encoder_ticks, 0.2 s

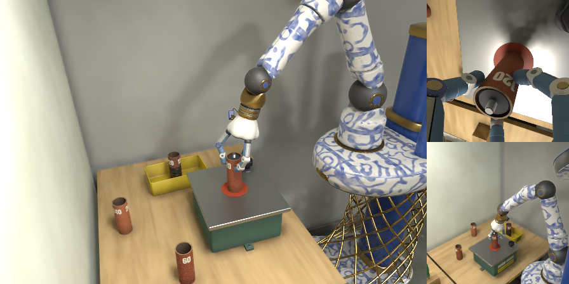R joints 12 17 13 118 -7 28 -144, 522 -1 968, 30 1 -95, -83 50 -26, 42, tips 0 -27 146, 26 15 145, -27 14 146. Torso joints 536. Base. Camera 878 802 1551, -30 -81 -50, -93 37 -4
2179,2241,2193,3391,1967,2367,410,42,0,-27,146,26,15,145,-27,14,146,536,0,0,2048

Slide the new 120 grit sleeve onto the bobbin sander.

2179,2243,2192,3391,1966,2365,410,48,0,-32,146,30,17,145,-29,17,146,536,0,0,2048
